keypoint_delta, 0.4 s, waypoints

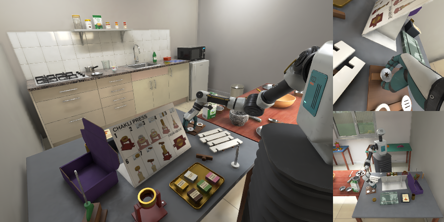R 135 570 953, 0 100 0, -91 0 -42, 42, tips 15 17 124, 23 74 125, 7 72 126, -10 40 66, -21 39 60. Base. Camera 594, -2 41 91, 100 5 0

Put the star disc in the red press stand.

R500478498484499493517499508t501514498i499492499m499494498r500500495l501501495 B500500500
